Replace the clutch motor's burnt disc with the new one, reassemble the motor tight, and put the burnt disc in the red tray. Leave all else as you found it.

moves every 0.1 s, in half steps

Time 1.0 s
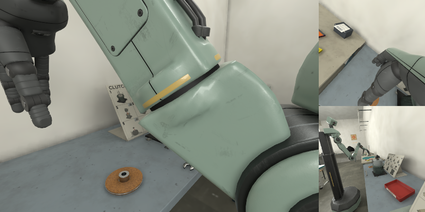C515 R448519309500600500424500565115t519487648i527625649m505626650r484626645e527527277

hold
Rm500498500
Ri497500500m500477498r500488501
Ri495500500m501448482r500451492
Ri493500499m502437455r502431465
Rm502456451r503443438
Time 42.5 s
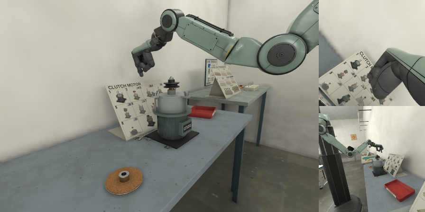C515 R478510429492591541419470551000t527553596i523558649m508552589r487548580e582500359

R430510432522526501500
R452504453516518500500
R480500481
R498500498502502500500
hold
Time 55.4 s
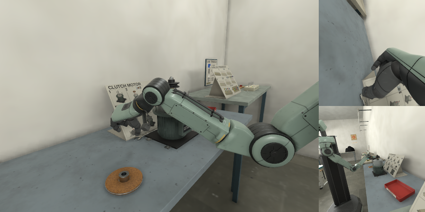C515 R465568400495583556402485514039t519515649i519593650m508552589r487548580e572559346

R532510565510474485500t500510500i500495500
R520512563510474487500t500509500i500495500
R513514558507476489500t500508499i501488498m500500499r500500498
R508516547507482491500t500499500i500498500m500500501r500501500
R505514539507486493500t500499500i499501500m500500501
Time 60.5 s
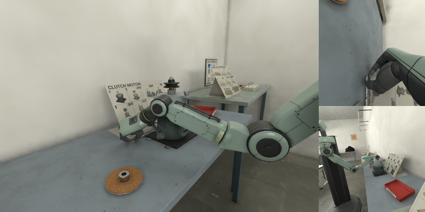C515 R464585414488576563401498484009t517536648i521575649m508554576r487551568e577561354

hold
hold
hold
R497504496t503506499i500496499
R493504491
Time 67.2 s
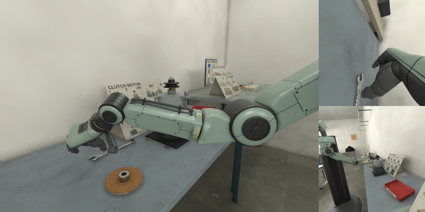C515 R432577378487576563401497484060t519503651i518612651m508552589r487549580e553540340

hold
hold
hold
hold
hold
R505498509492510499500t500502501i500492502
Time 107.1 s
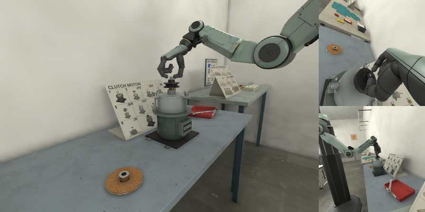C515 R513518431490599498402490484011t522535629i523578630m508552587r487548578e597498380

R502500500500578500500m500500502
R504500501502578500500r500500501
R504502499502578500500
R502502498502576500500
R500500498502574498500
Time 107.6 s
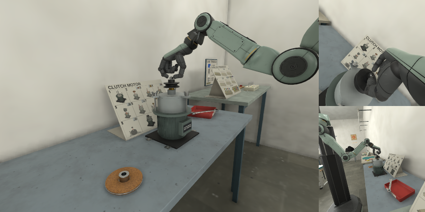C515 R514518431490599505418489556011t522535629i523578630m508552589r487549579e600508364

R500500498500574498500
R500500498500574498500
R500502498502576498500
R500502498502578498500
R501500496501580496500
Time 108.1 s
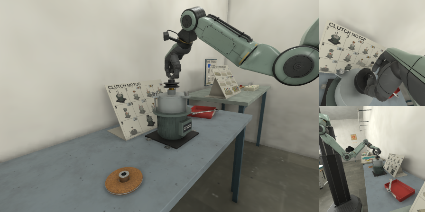C515 R515518431496599510476489596011t522535629i523578630m508552589r487549579e592507357

R501500496499584496500
R498500498501588496500
R498498498501572496500
R498498498500536498500
R500498498
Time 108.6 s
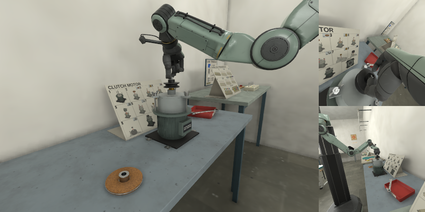C515 R515518430503599510539489591011t522535629i523578630m508552589r487549579e577496359

hold
hold
hold
Rt500501500i500499500
Rt500504500i501495500
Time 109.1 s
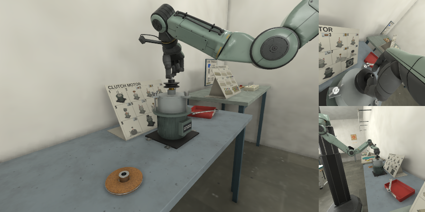C515 R515518430503599510539489591011t522535629i523578630m508552589r487549579e576496359

Rt500504500
Ri501495500
Rt499498500i500495500
Ri500495500
Rt500498500i500495500
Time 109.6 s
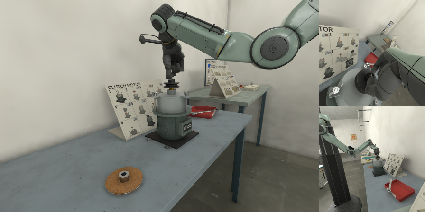C515 R515518430503599510539489591006t522536629i524570631m508552589r487549579e576496359

Rt500501499i500499499
R500500498500496500500t501504498i501498498m500500498r500500498
R500502500500466500500m500500497r500500497
R500502502500430500500t500504499i500497499m500500496r500500496
R502502502500416500500i500496499m500500497
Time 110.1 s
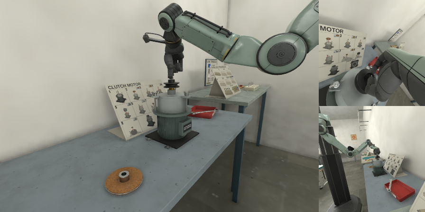C515 R515517430501599510513490599004t522537628i525569630m508552586r487549576e583501358

R501502504500416500500t500504499m500500497r500501497
R499502504500418500500t500505498i501495498m500500497r500501497
R499502504500420500500t500506498m500500497r500501497
R499504504500422502500t500506497m500500497r500501497
R499504504500424502500t501507497i501494497m500500497
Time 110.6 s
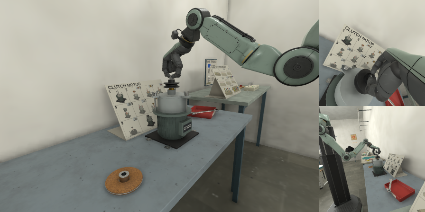C515 R514517431494599508440490580004t522537629i525568630m508552581r487550571e597508360

R499502504500424502500t501508497m500501497r500501498
R499502504500424502500
R498504504500424502500i501493497m500501498r500501498
R498504504500422500500
R498504504500422500500t500508496m500501498r500500498
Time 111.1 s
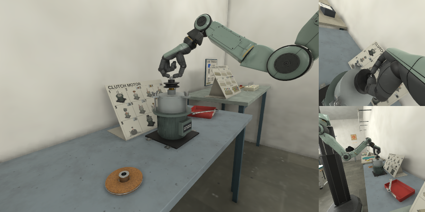C515 R513517430490599503402490519005t523537629i524568630m508554577r487552569e599504372

R498504504498420500500
R498504504498418500500
R498502504498424502500
R498502504498432502500
R498502502498436500500
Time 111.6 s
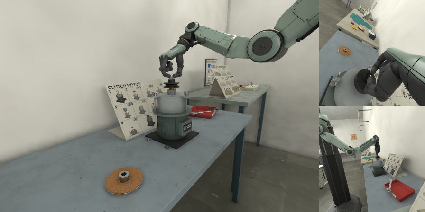C515 R513517430490599495414489450005t524537629i524568630m508554576r487551567e592489388

R498502502500440500500
R498502502500450500500
R498502502500458498500
R498502504500458498500
R498502504500458500500
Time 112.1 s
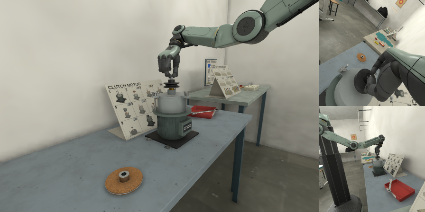C515 R513517429494599491447490416005t524537629i524569630m508554576r487551567e582472397

R498502502500466500500
R498502502500482500500
hold
hold
Rt499505498i501496498
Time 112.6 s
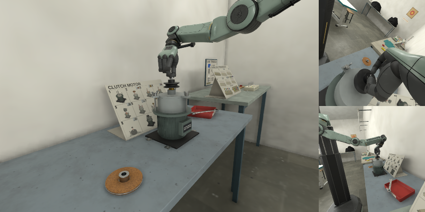C515 R513517429495599490461489409005t524537629i524569630m508554576r487551567e578464399

R498502504500504500500t500501500i500499500
R498502504500518500500t500499500i500501500
R499504504500532500500
R502504502500540500500t500498500i500501500
R502500500500542500500t500498500i500501500
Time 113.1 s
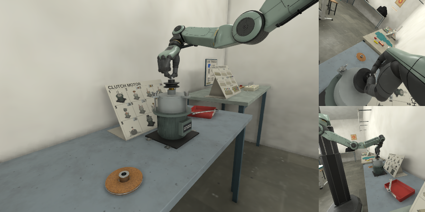C515 R512517430494599492439490421007t524536628i524570630m508554576r487551567e583474396

R502500500500542500500t500495500i499505500
R502500502498550500500t500497500i499508500m500499505r500498505
R502502502498558502500t499500500i499506500m500498509r500499506
R502500500500560502500t499502500m500498509r500499508
R502500500500568500500m500500507r500499507
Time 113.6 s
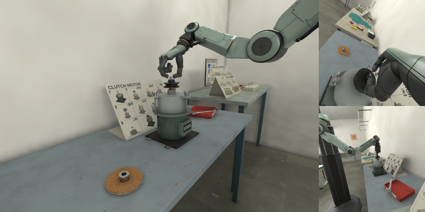C515 R513517431490599496408490463011t523535628i523578630m508552586r487549575e593491387

R502500500500576500500m500500504r500499505
R502502498502578500500m500500503r500499503
R502500498502578500500
R504500501502578500500
R504500501502578500500
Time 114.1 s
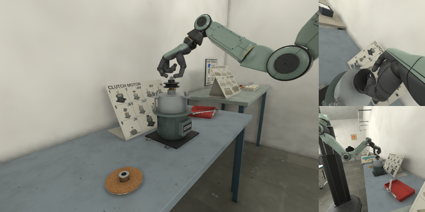C515 R514517431490599503407490536011t523535628i523578630m508552589r487548579e600505370

R502502498500576500500
R500502498500574500500
R500502498502574498500
R502500498502576498500
R502500498502576498500
